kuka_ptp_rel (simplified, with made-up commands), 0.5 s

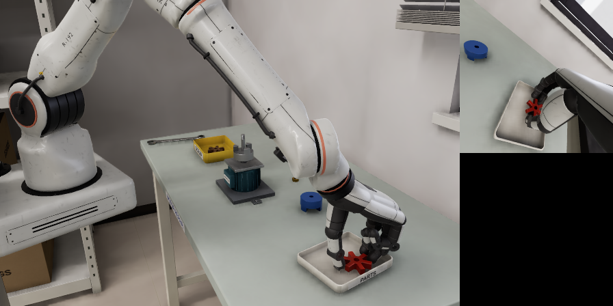R joints 64 40 98 51 37 -108, 440 -515 825, 0 2 -100, 97 -26 -1, 50, tips 21 31 177, 33 102 178, 9 102 178, -14 57 94, -31 55 85. Torso joints 526. Camera -153 -892 1314, 57 73 -37, 78 -62 -4

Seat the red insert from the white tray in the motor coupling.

PTP_REL {A1 0.00, A2 -0.06, A3 0.01, A4 -0.08, A5 0.03, A6 0.07}
GRIP(18.8)
SET_thumb({thumb_x 1.0, thumb_y 13.4, thumb_z -3.5})
SET_index({index_x -0.6, index_y -5.6, index_z -1.8})
SET_middle({middle_x -0.1, middle_y -5.2, middle_z -2.6})
SET_ring({ring_x 0.0, ring_y -0.1, ring_z -3.1})
SET_little({little_x 0.5, little_y 0.6, little_z -3.2})
